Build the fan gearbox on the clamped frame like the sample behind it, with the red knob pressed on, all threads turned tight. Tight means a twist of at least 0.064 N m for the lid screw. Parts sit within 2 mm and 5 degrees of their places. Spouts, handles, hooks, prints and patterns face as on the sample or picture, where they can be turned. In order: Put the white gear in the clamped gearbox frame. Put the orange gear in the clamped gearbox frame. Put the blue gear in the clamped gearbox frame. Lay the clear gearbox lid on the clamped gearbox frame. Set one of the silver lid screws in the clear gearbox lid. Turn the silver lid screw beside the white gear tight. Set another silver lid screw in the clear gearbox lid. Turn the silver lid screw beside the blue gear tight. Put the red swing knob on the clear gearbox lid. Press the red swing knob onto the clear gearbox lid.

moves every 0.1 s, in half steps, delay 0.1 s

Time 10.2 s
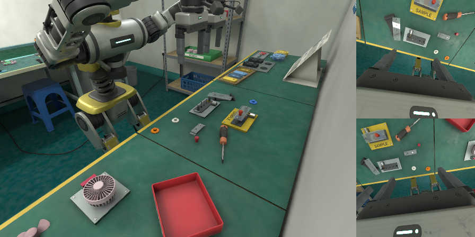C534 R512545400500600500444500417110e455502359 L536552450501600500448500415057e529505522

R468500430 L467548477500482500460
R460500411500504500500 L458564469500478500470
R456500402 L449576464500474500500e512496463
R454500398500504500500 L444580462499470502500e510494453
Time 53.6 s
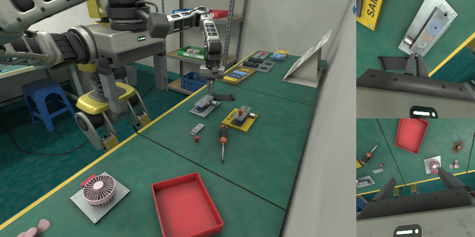C534 R483545336500600500439500421110e415513333 L542606463500600499403500525007e533528531

L498506499
L500508500
L500510500
L500510500
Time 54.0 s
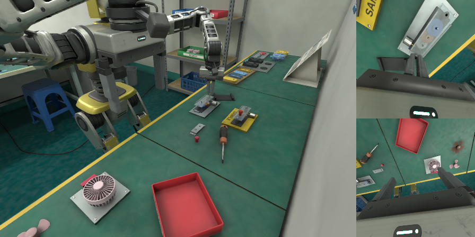C534 R483545336500600500439500421110e415513333 L541607462500600500403500525007e533529531

L500508500
L500508500
L500508500
L500508500
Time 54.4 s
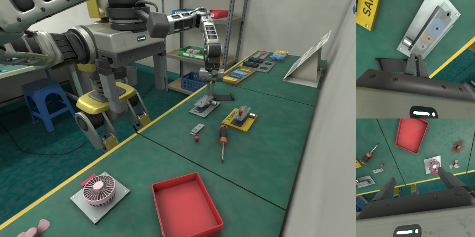C534 R483545336500600500439500421110e415513333 L541609462500600500403500525007e533530530

hold
L500500500
hold
hold
hold
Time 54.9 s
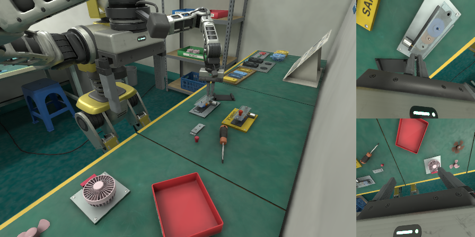C534 R483545336500600500439500421110e415513333 L541609462500600500403500525007e533530530

hold
hold
L500500500500526500500
L500500500502554501500
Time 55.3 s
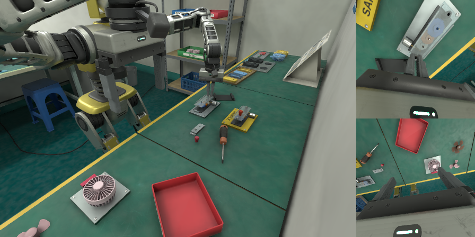C534 R483545336500600500439500421110e415513333 L541609462500600500405500533007e533530530

L500500500500580500500
L500500500500600500500e500496500
L500500500500608500500
L500500500501610498500
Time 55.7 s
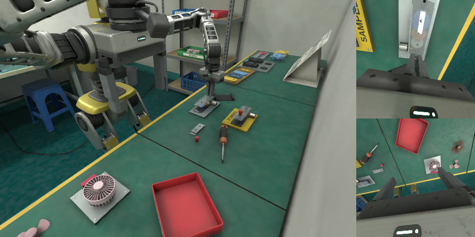C534 R483545336500600500439500421110e415513333 L541609462500600500440500580007e533529530

L500500500500610500500
L500500500500610500500
L500500500500610500500
L500500500500610500500
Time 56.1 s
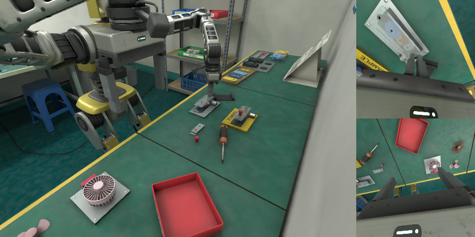C534 R483545336500600500439500421110e415513333 L541609463500600500529500596007e533530530

L500500500500610500500
L500500500500610500500
L500500500500610500500
L500500500500612500500e500496500
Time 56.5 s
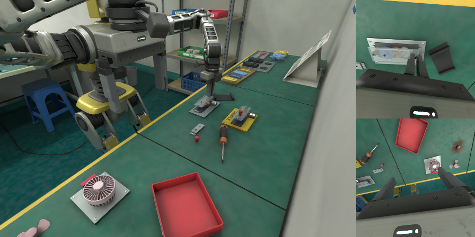C534 R483545336500600500439500421110e415513333 L541609463500600500585500553007e533531531

L500500500500612500500
L500500500500610500500
L500500500500610500500e500498500
L500500500500610500500
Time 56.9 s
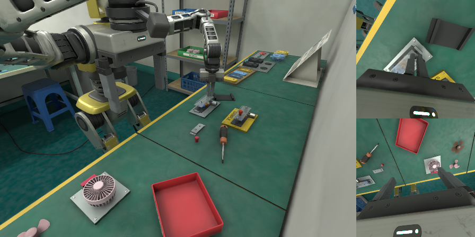C534 R483545336500600500439500421110e415513333 L541609463500600500596500473007e533531530

L500500500500610500500
L500500500500610500500e500496496
L500500500500610500500
L500500500500610500500
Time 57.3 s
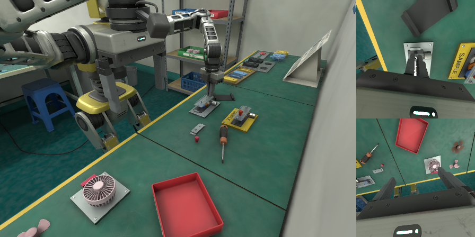C534 R483545336500600500439500421110e415514333 L541609463500600500545500410007e533530530

L500500500500610500500
L500500500500610500500e501496498
L500500500500610500500
L500500500500610500500
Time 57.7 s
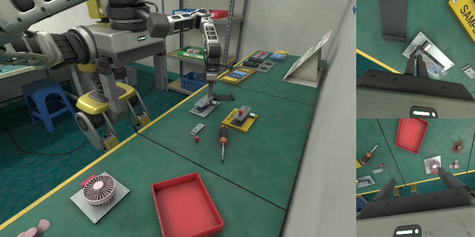C534 R483545336500600500439500421110e415513333 L541609462500600500455500411007e533530530

L500500500501610498500
L500500500501606498500e501494494
L500500500500582500500
L500500500500546500510
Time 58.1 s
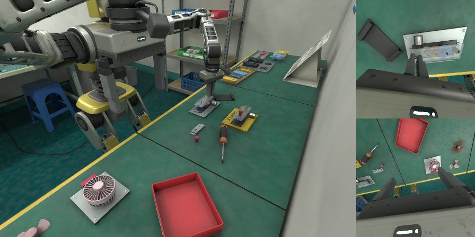C534 R483545336500600500439500421110e415513333 L541609462500600500406500465007e533530530

L500500500500498500506
L500500500500456500500
L500500500500420500500
L500500500500398500500e500498500
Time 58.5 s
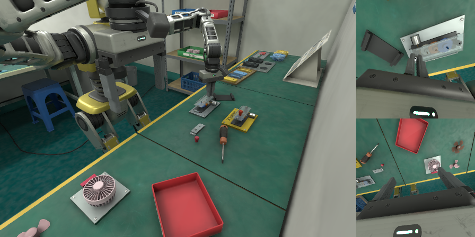C534 R483545336500600500439500421110e415513333 L541609462500600500413500450013e533530530

L500502500500390500500
L500500500500388500500
L500500500500388500500
L500500500500388500500e501500498
